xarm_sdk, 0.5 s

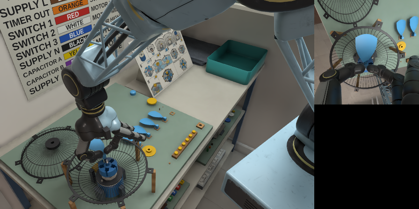R 478 403 177, 0 -4 -100, 1 -100 4, 4, tips 0 -16 158, 30 119 162, 0 11 160, -30 123 158. Base. Camera -1 584 763, 61 -49 -63, -61 -79 2
arm.set_servo_cartesian([478.2, 403.2, 176.7, 177.9, 0.2, 0.5])
arm.set_gripper_position(21)
arm.move_thumb(0.0, -16.3, 157.9)
arm.move_index(30.3, 118.9, 162.1)
arm.move_middle(0.0, 10.7, 159.8)
arm.move_ring(-30.3, 123.1, 158.5)
base.move(0.0, 0.0, 0.0)

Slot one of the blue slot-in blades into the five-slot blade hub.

arm.set_servo_cartesian([477.9, 402.7, 167.1, 178.1, 0.1, 0.4])
arm.set_gripper_position(1)
arm.move_thumb(0.0, -12.8, 155.8)
arm.move_index(30.3, 121.6, 159.8)
arm.move_middle(0.0, 4.0, 156.5)
arm.move_ring(-30.3, 123.8, 158.0)
base.move(0.2, 0.1, 0.0)
